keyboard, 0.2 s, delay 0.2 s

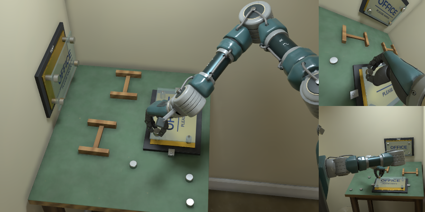R 3 1005 830, -2 100 -3, -74 0 67, 18, tips 16 28 125, 24 61 126, 5 62 125, -10 43 56, -22 42 51. Base. Camera 1919, 1 73 68, 100 -1 0

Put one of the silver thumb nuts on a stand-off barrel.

> d1 q18 z6 thumb 0 -2 0 index 0 2 0 middle 0 3 0
